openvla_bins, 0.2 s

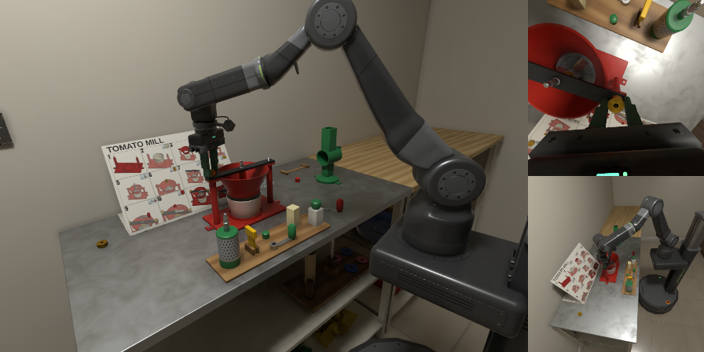R -161 -15 845, 4 93 37, -45 35 -82, 28. Base. Camera 475, -4 -93 -36

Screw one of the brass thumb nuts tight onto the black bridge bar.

128 128 128 129 165 143 0 128 128 128
